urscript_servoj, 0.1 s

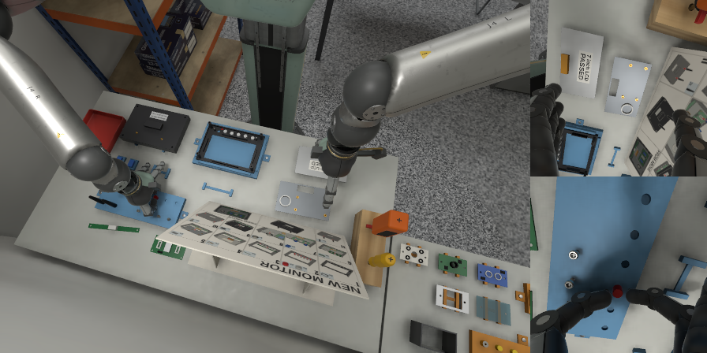R joints 89 29 -124 87 -58 3 -52, 522 -211 25, -7 -2 -100, -94 -35 7, 14, tips 0 -17 129, 23 101 130, 0 15 131, -23 101 131. L joints 117 53 -129 134 -68 1 -4, 384 260 186, -1 1 -100, 98 19 -1, 126, tips 0 76 145, 23 -74 147, 0 -74 147, -23 -74 147. Torso joints 823. Base. Camera 642 184 789, -33 -11 -94, -26 97 -2
servoj([1.5586, 0.5046, -2.1718, 1.5223, -1.0167, 0.0575, -0.8997]) # right
rq_move(226) # right
set_thumb([0.000, -0.017, 0.129]) # right
set_index([0.023, 0.101, 0.130]) # right
set_middle([0.000, 0.015, 0.131]) # right
set_ring([-0.023, 0.101, 0.131]) # right
servoj([2.0496, 0.9247, -2.2459, 2.3300, -1.1852, 0.0215, -0.0696]) # left
rq_move(0) # left
set_thumb([0.000, 0.076, 0.145]) # left
set_index([0.023, -0.074, 0.147]) # left
set_middle([0.000, -0.074, 0.147]) # left
set_ring([-0.023, -0.074, 0.147]) # left
set_torso([0.823])
set_base([0.000, 0.000, 0.0000])

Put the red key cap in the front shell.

servoj([1.5542, 0.5018, -2.1725, 1.5176, -1.0136, 0.0551, -0.9012]) # right
set_thumb([0.000, -0.016, 0.129]) # right
set_index([0.023, 0.103, 0.129]) # right
set_middle([0.000, 0.016, 0.131]) # right
set_ring([-0.023, 0.104, 0.128]) # right
set_base([0.000, 0.000, 0.0001])
